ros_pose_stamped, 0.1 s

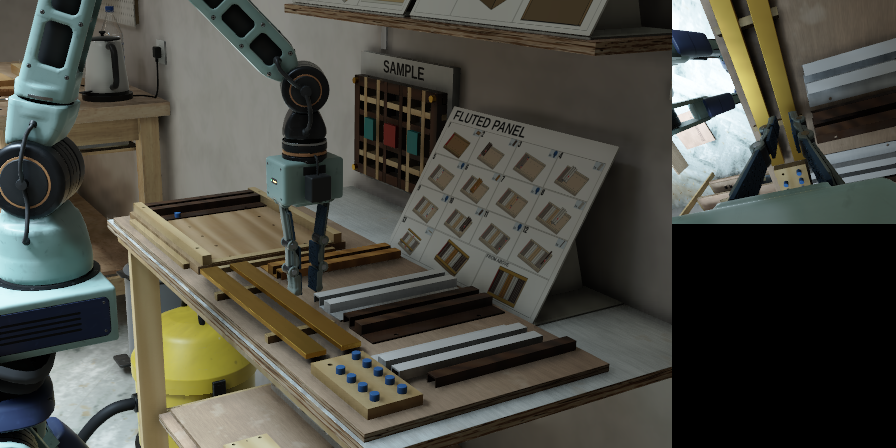R 366 -154 951, 0 1 -100, 100 0 0, 21. Base. Camera -220 -1288 1418, 47 83 -29, 87 -49 0
pose: {position: {x: 0.3655, y: -0.1543, z: 0.9508}, orientation: {x: -0.707, y: -0.707, z: -0.003, w: 0.003}}
gripper: {position: 0.0207}
base: {forward: 0.0000, left: 0.0000, turn_left: 0.000}

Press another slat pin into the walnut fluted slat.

pose: {position: {x: 0.3638, y: -0.2077, z: 0.9504}, orientation: {x: -0.708, y: -0.706, z: -0.001, w: -0.001}}
